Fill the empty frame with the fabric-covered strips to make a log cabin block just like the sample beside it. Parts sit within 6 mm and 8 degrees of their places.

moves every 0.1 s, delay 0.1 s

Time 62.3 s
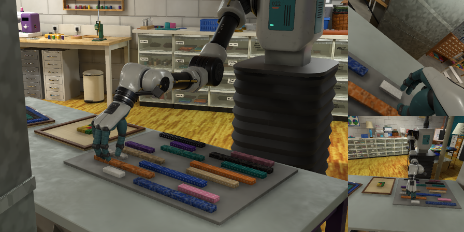C515 R461605527498600498435497424026t515526624i524567626m506567625r490540566l478539560e528559609

R506508486500499500500
R503510495
R502510499500500500500
R501509501
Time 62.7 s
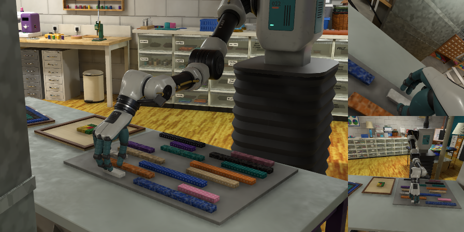C515 R462610524499600498436498423026t515526624i524567626m506567625r490540566l478539560e528555605

R501504500
R501501501
hold
hold
hold
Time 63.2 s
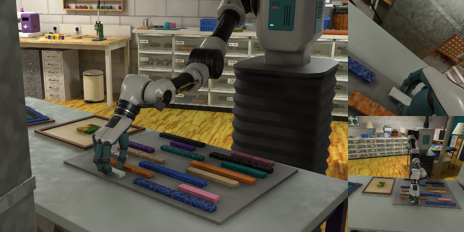C515 R462611524499600498436498423026t515526624i524567626m506567625r490540566l478539560e528555605

hold
hold
R502498501
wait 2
R501498501
hold
Rt500505500i500494500m500496500
Rm500495500
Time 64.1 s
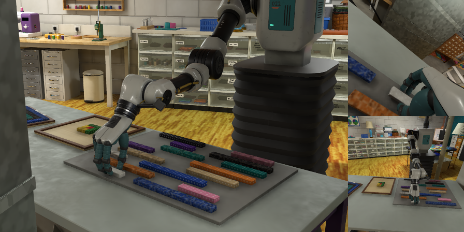C515 R462611524499600498436498423024t515527624i524566626m506566625r490540566l478539560e528555606

Rt500505500i500494500m500495500
Rt501500500i499499500m500498500
Rt501505499i499497499m500499499
Rt501509497i499495498m500498498r500500497l501500497
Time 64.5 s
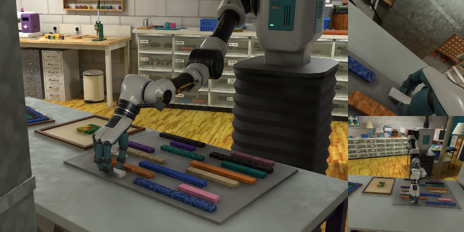C515 R462611524499600498436498423019t515528625i524562626m506563625r490540566l478539560e528555606

Rm500498499
R502495500m500497499r500500497
R502490500m500496499r500500497l500500498
R502486500l500500498
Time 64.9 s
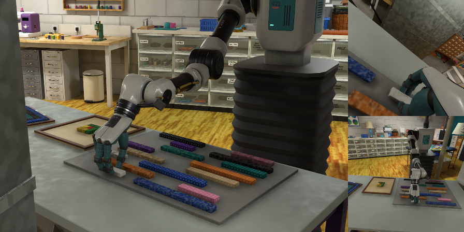C515 R462610524499600498436498423018t515530624i524562625m506563625r491540562l479539556e528555606

R501484502r500500497l500500498
R499485506500502500500l500501498
R496488513500505500500
R492491524500510499500r499501498l500501498
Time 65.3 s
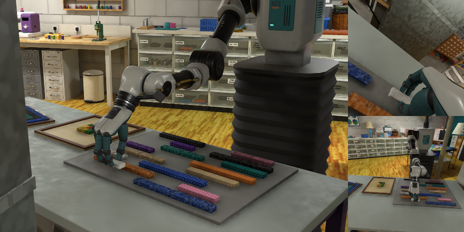C515 R462605525499600498434498425018t515530624i524562625m506563625r491540560l479540554e528556606

R488492533500514498500
R484494540501517498500
R483496543501518498500t501508499r500502499l500501499
R483497544501519498500
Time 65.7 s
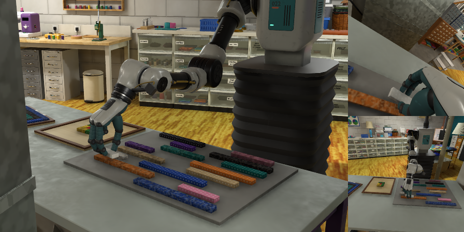C515 R455603542501600499418500443018t514530624i524562625m506563625r490541558l478541552e527565616

R483497545500519498500
R483498545500519498500
R482499545501519498500
R482498544501519498500
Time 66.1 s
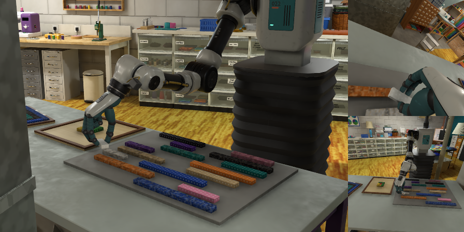C515 R447603560504600498405503468018t514530625i524562625m506563625r490543557l478542552e523570626

R483498545501519498500
R483498545500519498500
R483498546500519498500
R483498546501519498500
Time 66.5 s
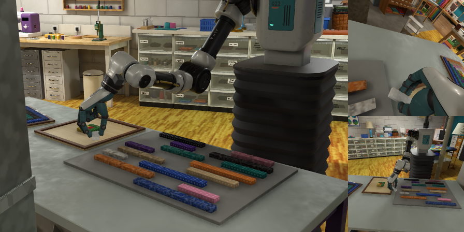C515 R439603579506600496400506495018t514530625i524562625m506563625r490543557l478542552e518572637

R483498545501519498500
R482498545501520498500
R482498545501519498500
R483498545501519498500
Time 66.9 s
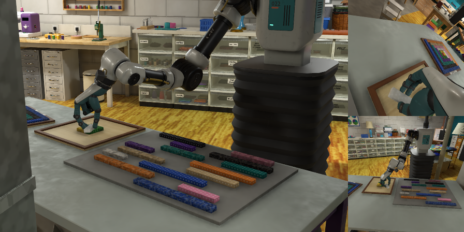C515 R431603598508600495403509523018t514530625i524562625m506563625r490543557l478542552e511570648

R483498545500519498500
R483499545500519498500
R483500545500519498500
R485502541501518498500
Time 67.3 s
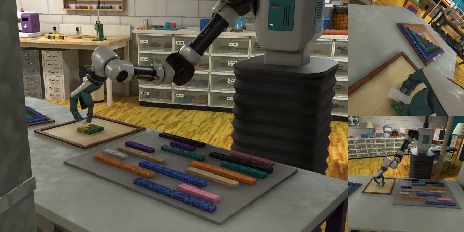C515 R424603617510599493413512549018t514530625i524562625m506563625r490543557l478542552e504567658

R488505535501515498500
R491507526500511499500
R494506518500507499500
R498503509500504500500
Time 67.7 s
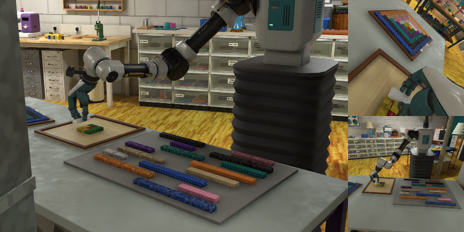C515 R419607628511599491423514562018t514530625i524562625m506563625r490543557l478542552e501564662

hold
R501498500
hold
R501499500
R500503500498501496500
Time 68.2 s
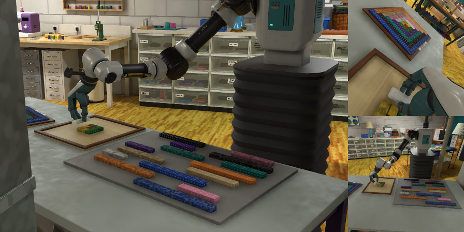C515 R419607629510599491424514564018t514530625i524562625m506563625r490543557l478542552e501564663

R500508501496503493500
R501507500496503494500
R503505499497501496500
R503501498
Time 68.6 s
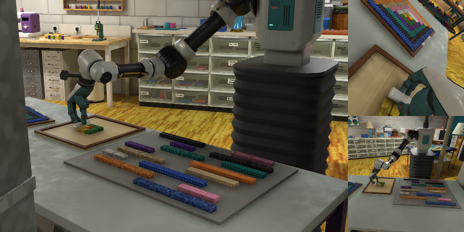C515 R419611629518597486428523565018t514530625i524562625m506563625r490543557l478542552e499562661

R503500499
hold
hold
hold
Rt501505499i500498500m500498500
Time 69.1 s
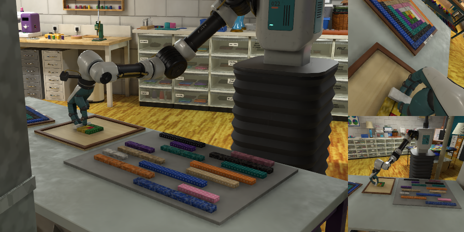C515 R419611628518597485427523565018t514530625i524562625m506563625r490543557l478542552e500562661

Rt500501500i500499500m500499500
Rt500498500i500502500m500502500
Rt500496500i500504500m500504500
hold
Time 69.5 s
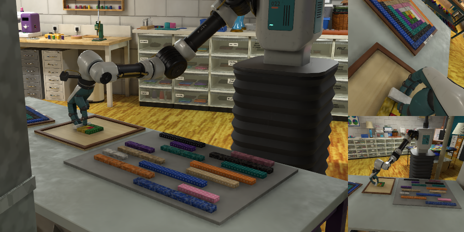C515 R419611628518597485427523565022t514527625i524564626m506565625r490543557l478542552e500562661

Ri500503500m500502500r500499501l500499501
Rr500498503l501498503
Rr500497504l500499502
R501496501t500501500r500499506l501498503
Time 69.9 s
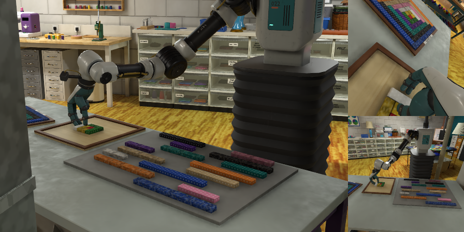C515 R419611628518597485427523565027t514525625i524567626m506567625r490540560l478540554e500562661

R501490501r500500505l500499505
R502485498500499500500
R505483494500497500500r500500502
R508485488500493501500
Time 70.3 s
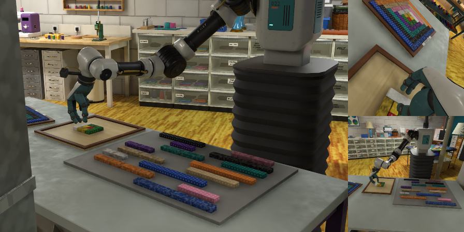C515 R420607627519597486426523563026t515526625i524567626m506567625r490540565l478539559e499562661

R512488481500488502500r500500501
R515491475499484503500l501500501
R517493472499482503500
R518495471499481504500
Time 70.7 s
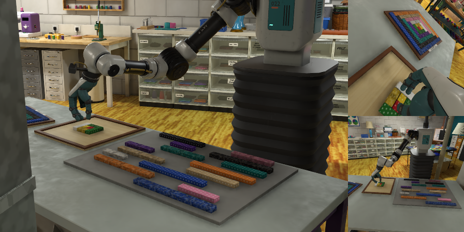C515 R425603618518598489414521547026t515526625i524567626m506567625r490540566l479539560e502565661

R518497469499480504500
R518498469500480504500
R518499469500480503500
R519498469499480503500
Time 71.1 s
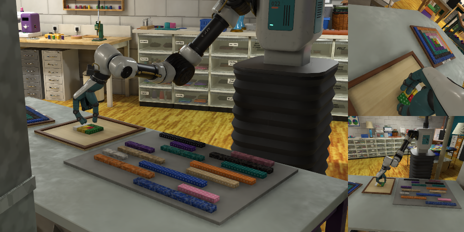C515 R432603605515599494403516520026t515526625i524567626m506567625r490540566l479539560e508570657

R518498469499481503500
R518498469499481504500
R518498469499480504500
R518498470499480504500
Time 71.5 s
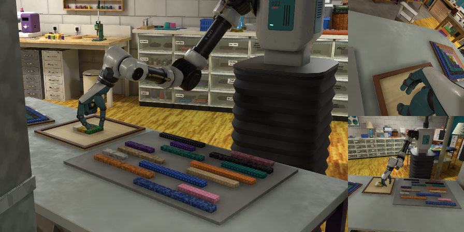C515 R439603592511599496401511491026t515526625i524567626m506567625r490540566l479539560e514573652

R518498470499481504500
R518498470499481503500
R519498469499481503500
R519498469499480504500
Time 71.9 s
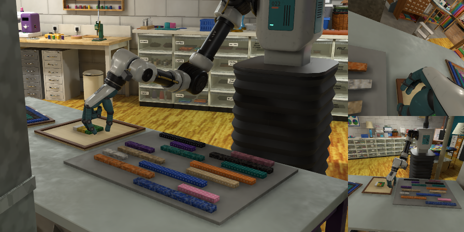C515 R446603580507600498407506464026t515526625i524567626m506567625r490540566l479539560e519575646

R518498470499480504500
R518499470499480504500
R519500470499481503500
R518502471500482503500
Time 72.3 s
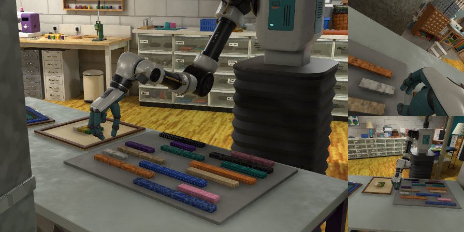C515 R453603567502600499421501439026t515526625i524567626m506567625r490540566l479539560e524576639

R515504475500484503500
R513506480499487503500
R510506486499490502500
R506507492499494501500
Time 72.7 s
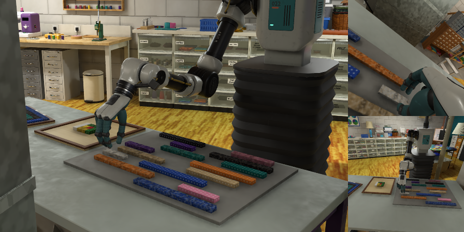C515 R458606558499600499434498425026t515526625i524567626m506567625r490540566l479539560e527576634

R503510497
R502511500
R501508500500500500500
R501505500
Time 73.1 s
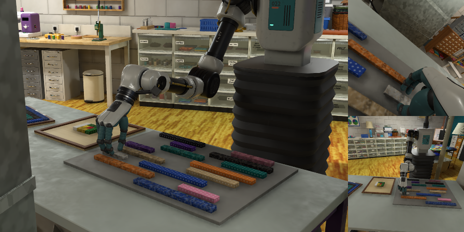C515 R458611557499600498436498423026t515526625i524567626m506567625r490540566l479539560e528576634

hold
hold
hold
Rt500507500i499494500m500495500
hold
